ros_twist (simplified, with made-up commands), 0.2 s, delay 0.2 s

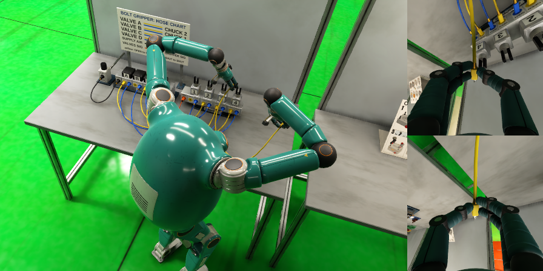R 458 -111 267, 48 -7 -88, 0 100 -8, 5, tips 0 -11 144, 12 9 146, -12 12 146. L 460 233 262, 49 -7 -87, 8 100 -4, 5, tips 0 11 145, 12 -11 146, -12 -13 147. Base. Camera -553 -664 1293, 48 50 -73, 78 -63 8

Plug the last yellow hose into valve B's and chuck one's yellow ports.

right_twist: {linear: {x: 0.000, y: 0.000, z: 0.000}, angular: {x: 0.00, y: 0.00, z: 0.00}}
right_gripper: {position: 0.000}
right_thumb: {thumb_x: 0.000, thumb_y: 0.000, thumb_z: 0.000}
right_index: {index_x: 0.000, index_y: 0.000, index_z: 0.000}
right_middle: {middle_x: 0.000, middle_y: 0.000, middle_z: 0.000}
left_twist: {linear: {x: 0.000, y: 0.000, z: 0.000}, angular: {x: 0.00, y: 0.00, z: 0.00}}
left_gripper: {position: 0.000}
left_thumb: {thumb_x: 0.000, thumb_y: 0.000, thumb_z: 0.000}
left_index: {index_x: 0.000, index_y: 0.000, index_z: 0.000}
left_middle: {middle_x: 0.000, middle_y: 0.000, middle_z: 0.000}
cmd_vel: {linear: {x: -0.076, y: 0.150}, angular: {z: 0.36}}
